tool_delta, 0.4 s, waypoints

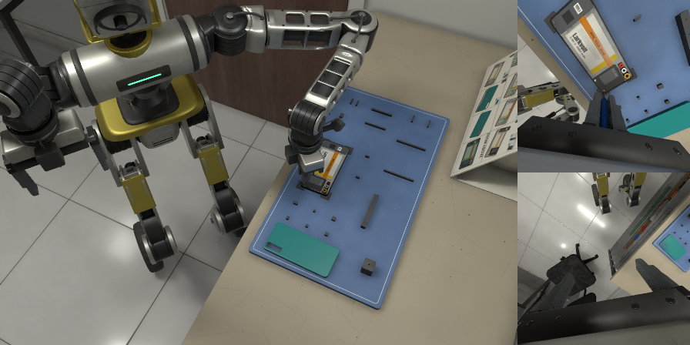R -347 677 450, 0 100 0, 92 0 40, 110. L 69 997 650, 0 100 0, 29 0 -96, 12. Base. Camera 1059, -3 83 55, 100 4 0

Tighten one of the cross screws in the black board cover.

R500500500 L500500503500500609497 B500500500
